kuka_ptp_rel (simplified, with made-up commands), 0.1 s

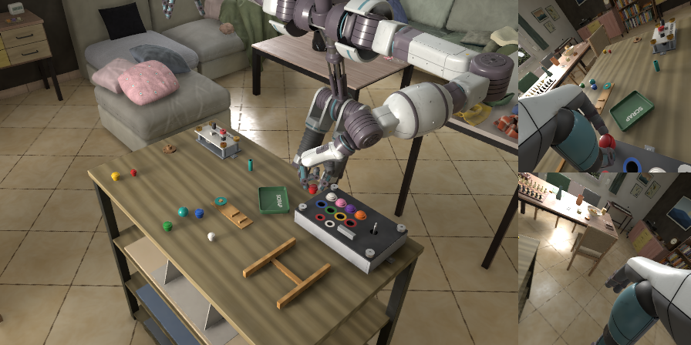R joints 115 98 -62 138 -97 99 -119, 419 -459 1312, -1 0 -100, 90 -44 -1, 119, tips 21 -14 152, 30 130 154, 6 130 155. L joints 121 88 -112 108 108 -48 -34, 582 475 1036, 1 -1 -100, -71 71 -1, 12, tips 21 -35 153, 24 -79 155, 9 -55 78. Torso joints 518. Base. Camera 1390 1165 1862, -52 -61 -60, -76 65 0

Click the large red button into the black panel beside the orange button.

L: PTP_REL {A1 -0.61, A2 1.04, A3 0.63, A4 -1.90, A5 1.90, A6 -1.22, A7 -3.59}
L: GRIP(0.0)
